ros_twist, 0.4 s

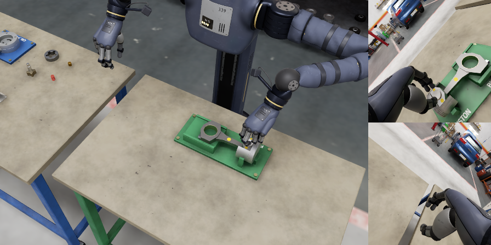R 474 -182 243, 0 0 -100, 100 5 0, 42, tips 15 19 124, 24 75 125, 6 75 125, -10 40 66, -21 39 60. L 428 316 120, 1 1 -100, -97 26 0, 19, tips 15 -30 124, 24 -64 125, 6 -63 126, -10 -40 66, -21 -39 60. Camera 1150 518 1089, -53 -33 -78, -54 84 0

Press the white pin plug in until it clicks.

right_twist: {linear: {x: 0.000, y: 0.000, z: 0.000}, angular: {x: 0.00, y: 0.00, z: 0.00}}
right_gripper: {position: 0.042}
right_thumb: {thumb_x: 0.000, thumb_y: 0.000, thumb_z: 0.000}
right_index: {index_x: 0.000, index_y: 0.000, index_z: 0.000}
right_middle: {middle_x: 0.000, middle_y: 0.000, middle_z: 0.000}
right_ring: {ring_x: 0.000, ring_y: 0.000, ring_z: 0.000}
right_little: {little_x: 0.000, little_y: 0.000, little_z: 0.000}
left_twist: {linear: {x: 0.000, y: 0.000, z: -0.004}, angular: {x: 0.00, y: 0.00, z: 0.00}}
left_gripper: {position: 0.005}
left_thumb: {thumb_x: 0.000, thumb_y: -0.011, thumb_z: 0.000}
left_index: {index_x: 0.000, index_y: 0.015, index_z: 0.000}
left_middle: {middle_x: 0.000, middle_y: 0.017, middle_z: 0.000}
left_ring: {ring_x: 0.000, ring_y: 0.000, ring_z: 0.000}
left_little: {little_x: 0.000, little_y: 0.000, little_z: 0.000}
